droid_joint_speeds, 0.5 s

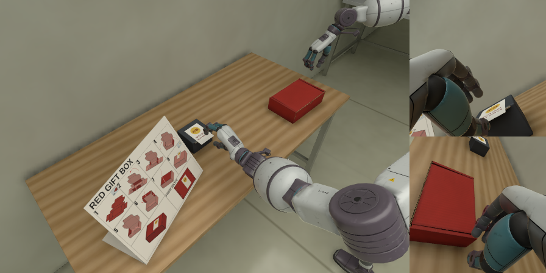R joints 99 52 -93 98 100 -46 -31, 711 -164 935, 0 0 -100, 37 93 0, 26, tips 21 35 153, 30 81 155, 5 81 154. L joints 48 78 -66 98 -68 -41 147, 715 551 895, 79 3 -62, -62 -2 -79, 40, tips 21 -28 153, 30 -88 155, 6 -89 154. Torso joints 499. Base. Camera 144 1055 1697, 54 -43 -72, -65 -76 -4

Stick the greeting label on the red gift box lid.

[0.00, 0.00, 0.00, 0.01, 0.00, 0.00, 0.00, 0.78, 0.000, 0.000, 0.000, 0.000, 0.000, 0.000, 0.000, 0.000, 0.000, 0.04, -0.16, 0.01, -0.20, -0.09, 0.06, 0.05, 0.68, 0.001, -0.003, 0.000, 0.000, 0.003, 0.000, 0.000, 0.000, 0.000, 0.000, 0.001, 0.000, 0.000]
